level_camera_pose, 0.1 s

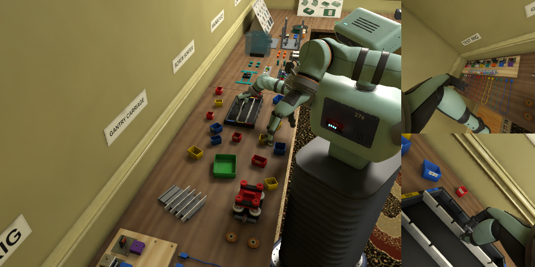R 191 944 1512, -7 100 1, -96 -7 28, 0, tips 13 35 105, 20 46 106, 6 45 106. L 181 471 633, 1 100 0, 76 0 65, 81, tips 13 10 103, 18 -89 104, 3 -90 105. Base. Camera 985, -3 59 81, 100 4 0
R548736628493600501404493528000t500500500i500500500m500500500 L545618408501600500576500565081t500500500i500500500m500500500 B500500500

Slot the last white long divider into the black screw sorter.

Rt500511496i499495498m499493497
